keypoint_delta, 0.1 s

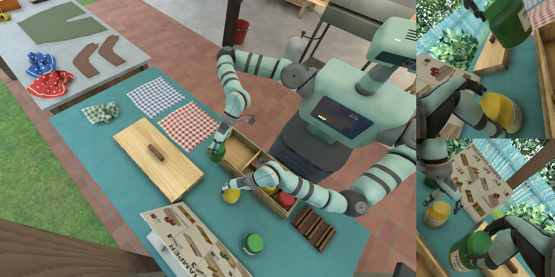R 90 677 413, -3 100 -4, -60 -5 -80, 48, tips 13 9 104, 18 69 105, 4 71 105. L 158 782 272, 0 100 0, 100 0 9, 78, tips 13 6 104, 18 -85 105, 4 -84 105. Base. Camera 1646, 6 83 55, 100 -7 0

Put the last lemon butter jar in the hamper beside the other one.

R500499500492499488510500512t503540487i499473494m501485497 L500502500495500500504500500t500500500i499501500m500500500
